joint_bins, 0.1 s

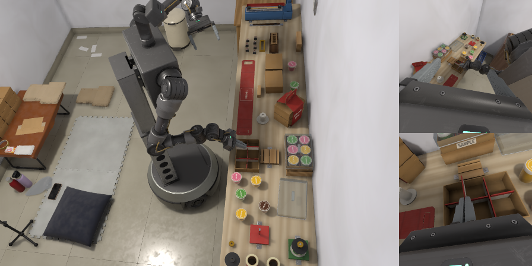R joints -33 0 16 131 11 -49 -171, 327 -433 889, 68 -39 -62, -50 -87 0, 1. L joints 101 14 -52 133 -61 1 -57, 311 -97 1378, -3 -87 -50, -99 10 -11, 110. Torso joints 847. Camera -107 -1326 2461, 13 57 -81, 91 -39 -13

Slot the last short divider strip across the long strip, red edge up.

128 128 128 127 128 130 128 0 128 128 128 128 128 128 128 255 128
